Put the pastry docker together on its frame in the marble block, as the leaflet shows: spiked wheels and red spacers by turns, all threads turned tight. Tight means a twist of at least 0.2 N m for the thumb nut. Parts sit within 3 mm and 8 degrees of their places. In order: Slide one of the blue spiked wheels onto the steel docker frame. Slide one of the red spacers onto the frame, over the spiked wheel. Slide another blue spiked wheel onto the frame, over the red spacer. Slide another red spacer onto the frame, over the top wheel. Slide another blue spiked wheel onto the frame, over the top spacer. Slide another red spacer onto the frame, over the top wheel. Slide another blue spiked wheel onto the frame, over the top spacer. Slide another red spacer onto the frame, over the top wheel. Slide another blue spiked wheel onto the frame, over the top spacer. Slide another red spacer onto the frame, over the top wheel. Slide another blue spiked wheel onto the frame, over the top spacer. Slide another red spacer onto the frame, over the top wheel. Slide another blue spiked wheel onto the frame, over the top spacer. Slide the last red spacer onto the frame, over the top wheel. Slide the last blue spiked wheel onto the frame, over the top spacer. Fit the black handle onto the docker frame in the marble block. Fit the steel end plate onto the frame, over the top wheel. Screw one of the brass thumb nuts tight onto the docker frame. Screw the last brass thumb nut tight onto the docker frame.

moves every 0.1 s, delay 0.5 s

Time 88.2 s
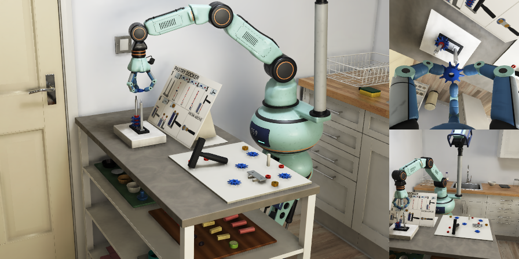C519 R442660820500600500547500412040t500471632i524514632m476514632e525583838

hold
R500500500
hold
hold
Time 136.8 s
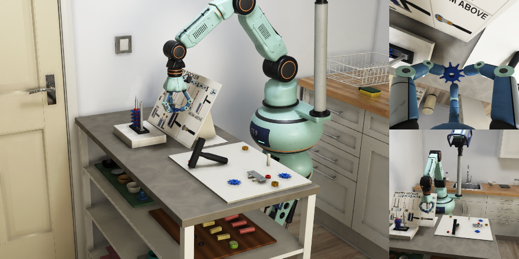C519 R479672793500600500538500407040t500471632i524514632m476514632e546567829

R461487532500497500500
R463488530
R468490526501499501500
R476493520501499501500
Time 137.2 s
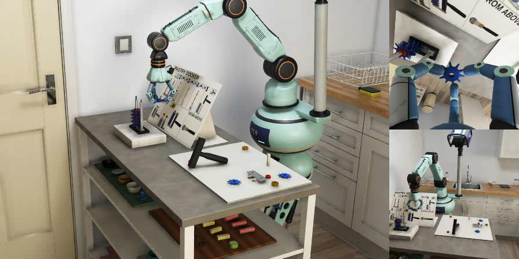C519 R462667807500600500543500410040t500471632i524514632m476514632e538572834

R485496512
R493497505
R498499502
hold
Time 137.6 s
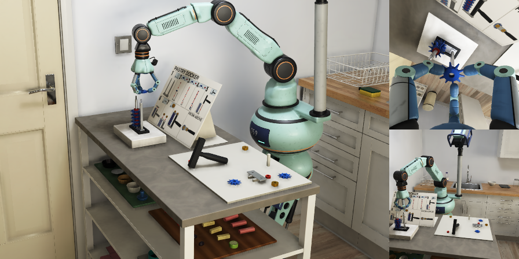C519 R445661820501600499547499412040t500471632i524514632m476514632e527581838

R500500500
hold
hold
hold
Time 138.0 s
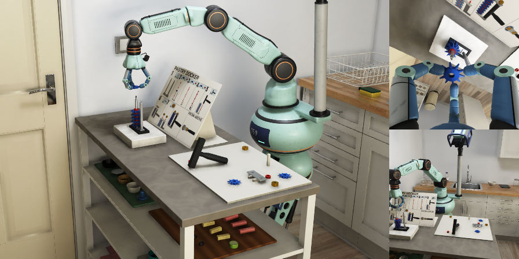C519 R437659826500600500548500412040t500471632i524514632m476514632e522587841

R502510503
R504520506
R504525506
R503527504
R501524502
R500518501
R500517500
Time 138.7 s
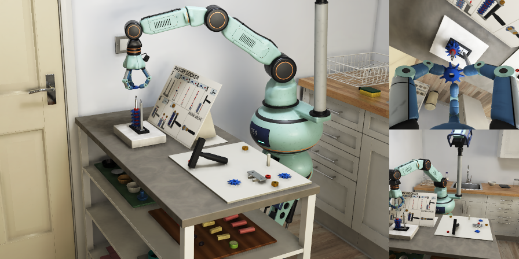C519 R438660827500600500548500412040t500471632i524514632m476514632e522586841

R501520500
R500520500
R500517500
R500510500
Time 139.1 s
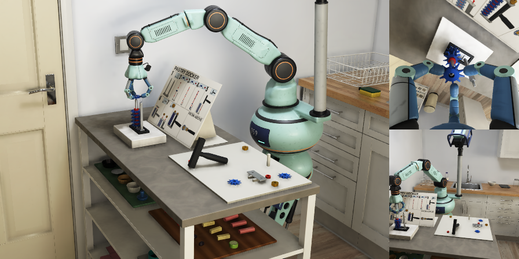C519 R439671829500600500548500412040t500471632i524514632m476514632e522587842

hold
hold
Rt500503499i497498499
Rt500497505i503501504m498501504
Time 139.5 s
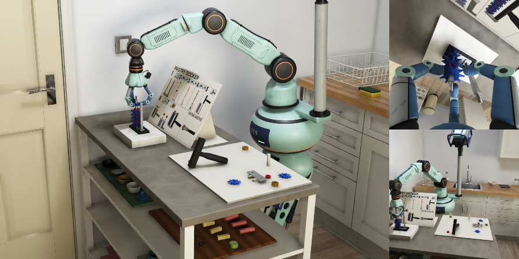C519 R439680829500600500548500412040t500471632i524514632m476514632e520590841

Rt500483513i512506510m488506510
Rt500473513i525514514m475514514
Rt500474509i521512510m479512510
Ri516510505m484510505
Rt500493501
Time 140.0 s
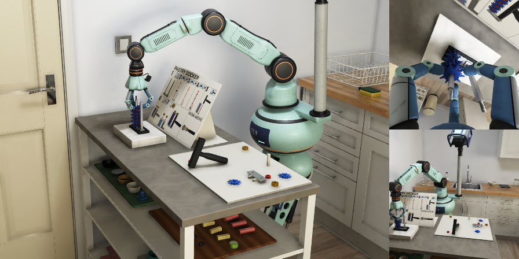C519 R439682829500600500548500412040t500471632i524514632m476514632e519590841

Rt500499500
Rt500500499m498501500
hold
hold
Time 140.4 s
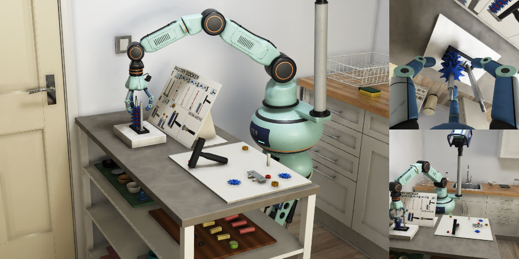C519 R439682829500600500548500412085t500448646i543525645m457525645e519590841

hold
R500498500
R500490500
R500480500
R500467500
R500458500
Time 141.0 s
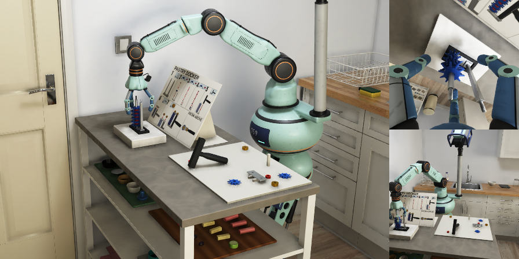C519 R439682829500600500548500412100t500442647i550529646m450529646e519590841

R502459498
R505466494
R509477489
R514484484500498500500
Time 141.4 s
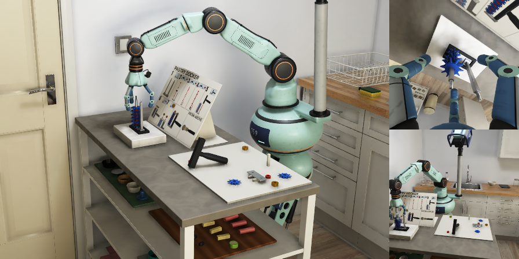C519 R439676829500600500548500412100t500442647i550529646m450529646e520589841

R520493477500495500500
R524501472500493499500
R527509468500491499500
R531514464500489500500
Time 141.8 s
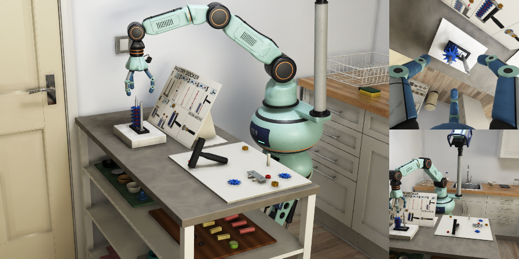C519 R440659827500600500548500412100t500442647i550529646m450529646e524584841

R534517462500487500500
R534518462500487500500
R533518462499488500500
R533518462499488499500
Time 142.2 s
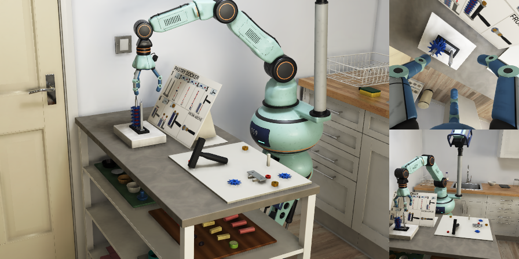C519 R450658817500600500555500416100t500442647i550529646m450529646e531577838

R533517463500488499500
R533518462500488500500
R533518462499488500500
R533519463499488499500
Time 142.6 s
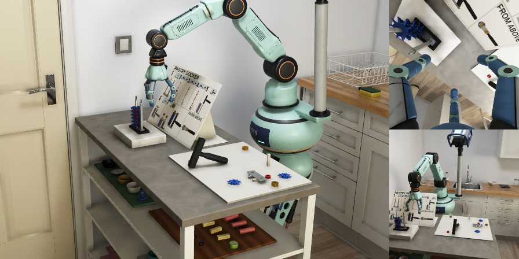C519 R465665800499600501570501428100t500442647i550529646m450529646e539572832

R530520466500490499500
R526523470500492500500
R522527475499495500500
R517528481
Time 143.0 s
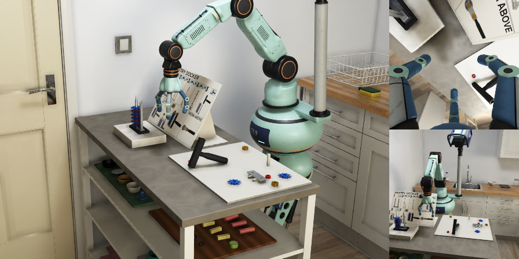C519 R479673784499600500582501442100t500442647i550529646m450529646e544570825

R512533487
R508535491
R503527496
R501518499
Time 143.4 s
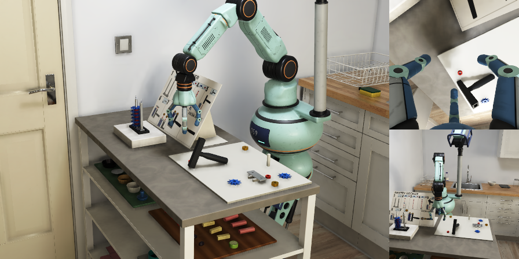C519 R492683770500600501589501455100t500442647i550529646m450529646e547572817

R501510500
R500504500
R500501500
hold
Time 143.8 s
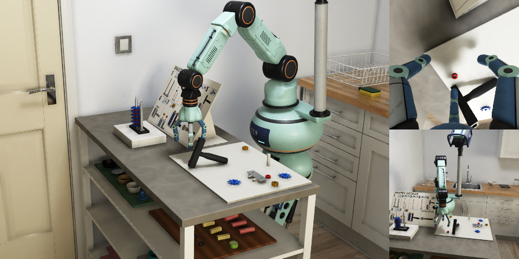C519 R497697764500600500589500455100t500442647i550529646m450529646e545578810

hold
R501508501
R501515502
R500517501
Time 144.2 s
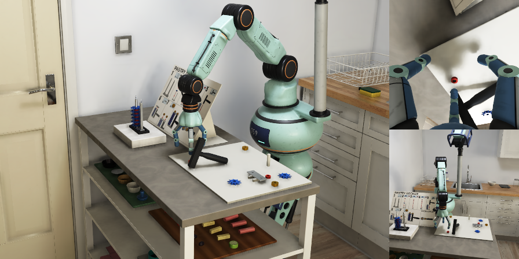C519 R497701764500600500589500455100t500442647i550529646m450529646e544580809

R500515501
R497509504
R494504508
R493503510
R493502509m501497501
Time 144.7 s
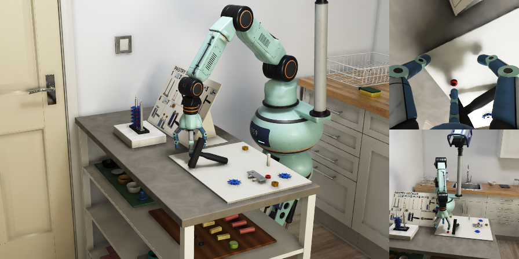C519 R497704765500600500589500455100t500442647i550529646m450529646e543582808

R496501505
R498501502m502497501
R499501500501500500500
hold
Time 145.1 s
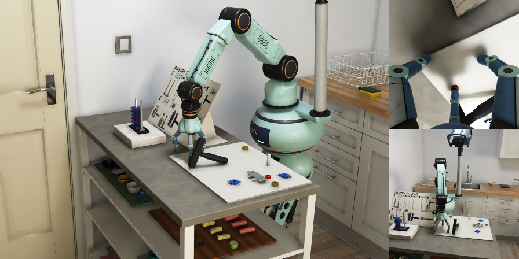C519 R496708766500600499589499455102t500442647i550529646m448532646e541584808

R500500499t500505500i494496500m501499500
R500496495501502500500t500511500i489493500
R500493490501505500500t500511500i489493500m499500500
R501494484500512500500t500508500i489494496m499500500
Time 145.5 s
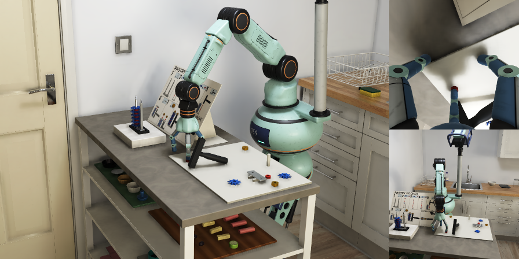C519 R494709769500600499589500455101t500442646i550529646m448530646e540584809

R501497480500519500500t500506499i490494491
R501500479500522500500t500510492i488493487
R501501480500520500500t500511489i490494490
R501503484500512500500t500512488i491495494
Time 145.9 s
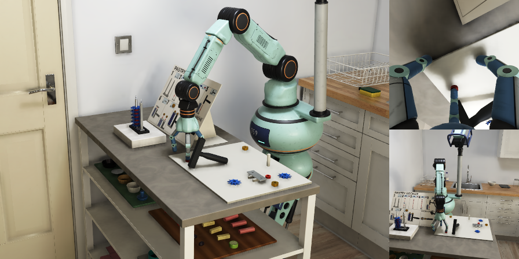C519 R494708768500600500589500454094t500447647i545526646m449529646e540584808

R500505488t500510493i492495498
R500504493i495497499
R500502497i496498500
hold
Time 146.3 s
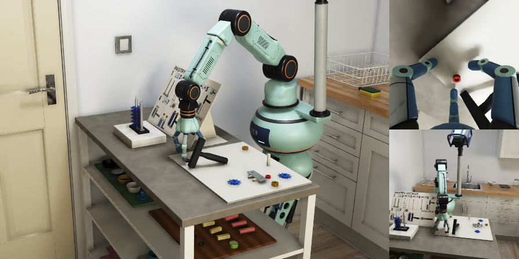C519 R495706760500600500575500434075t500458645i531518638m449529647e541586805

Rt500502499
Rt500501500
Rt500494505i497498499m506497501
Rt500492504i501500500m505498500
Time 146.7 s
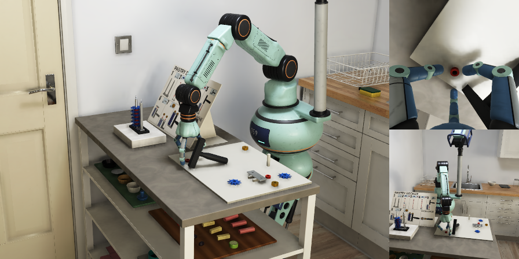C519 R495708754500600500567500426059t500471633i521512633m449529647e541589802

Rt500504499i501500500m511494500
Rm510495499
Rm510494496
Rm510494491
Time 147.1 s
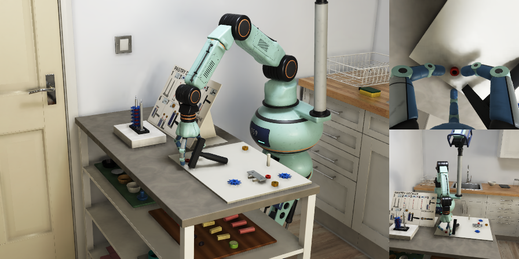C519 R495708754500600500567500426056t500473633i519511633m449529647e541589802

Rm512493487
Rt500499501m511494490
Rt500488504m510494494
R500501499t500492502i499500499m505497497
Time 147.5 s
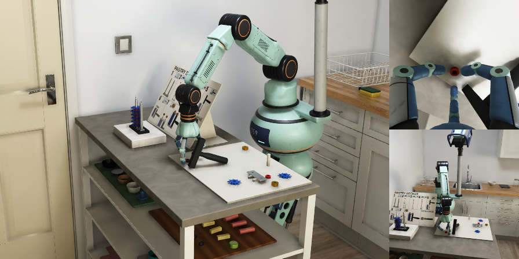C519 R495708754500600500567500426047t500475633i520511633m460523646e541589802

R500503498t500504497i495498498m507496497
R500504498t500503496i502501499m498501499
R500503498t500505496i499499498m501499498
R500503499t500507497i494496497m506496497
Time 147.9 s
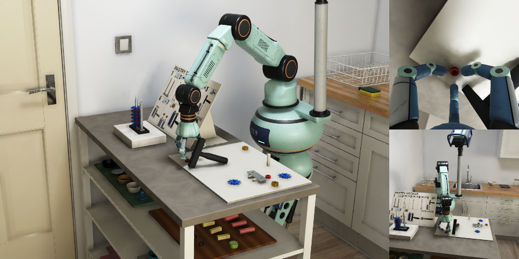C519 R495708754500600500567500426037t500475633i520511633m473516634e541589802

R500504499t500509497i491495496m509495496
R499504499t500507498
R499503499t500499502i506503503m498501503
R500503499t500497503
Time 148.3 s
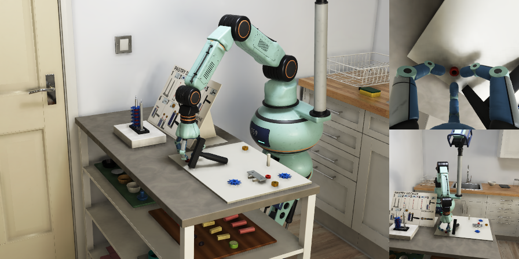C519 R495709753500600500567500426033t500473632i518511631m478513631e541590801

R500504500
R500504500
R500503500i501501501m499501501
R500503500
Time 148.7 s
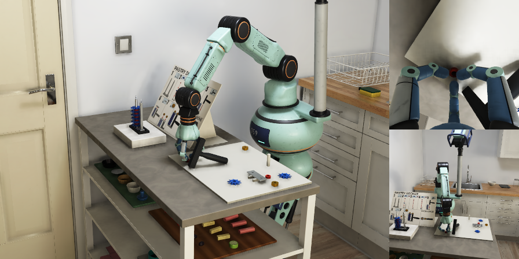C519 R495711753500600500567500426017t500481629i511506628m485509628e540591800

R500504500
hold
hold
Rt500505500i496498500m504498500
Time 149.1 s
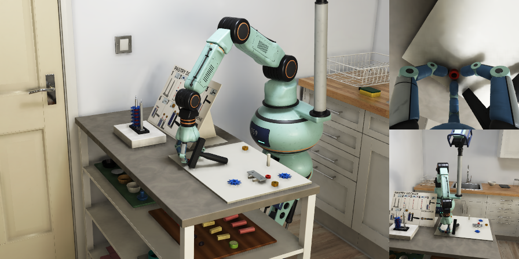C519 R495712753500600500567500426029t500478632i520511632m481511632e540592800

Rt500504500i497498500m503498500
Rt500503499i496498498m504498498
Rt500504497i493496496m507496496
R500499500t500506497i491495495m508495495
R499491501i493496496
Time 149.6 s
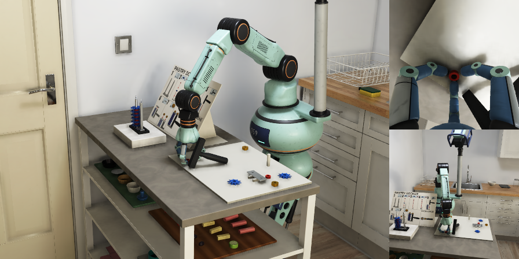C519 R495713753500600500567500426029t500478632i520511632m480511632e539593800

R498482503t500505498m506497497
R494473508i495497497
R490469514500501500500
R484469521500503500500
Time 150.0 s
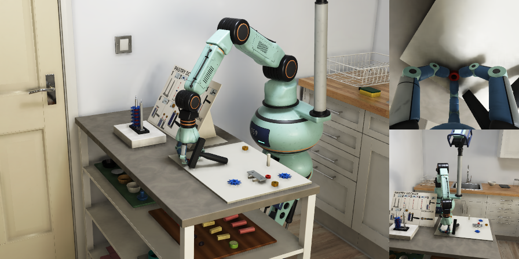C519 R495713753500600500567500426019t500482631i515509631m485509631e539593800

R480470528501505500500i494497497
R476473533501506500500
R474476536500508500500
R472477538500510500500
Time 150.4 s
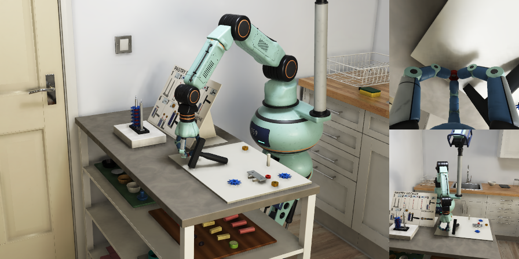C519 R494706754500600500567500426015t500484631i513508630m487508630e541588802

R472477539501510500500
R472478539501509500500
R472478539500509500500
R472478539500510500500
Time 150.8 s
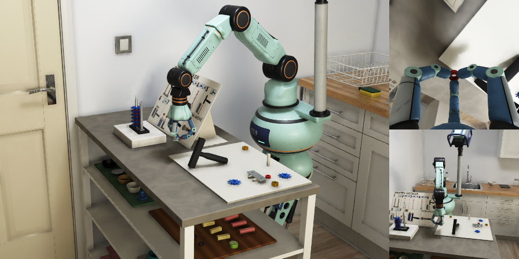C519 R485693766500600500562500422015t500484631i513508631m487508630e540581811

R472478538501510500500
R472478538501509500500
R472478539500509500500
R471478540500510500500
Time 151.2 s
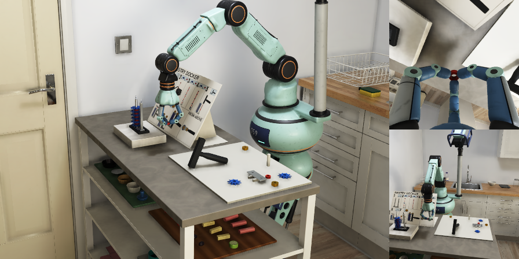C519 R472683783500600500550500414015t500484631i513508631m487508630e538577821

R472478539501510500500
R472479538501509500500
R472482537500508500500
R476490533500505500500
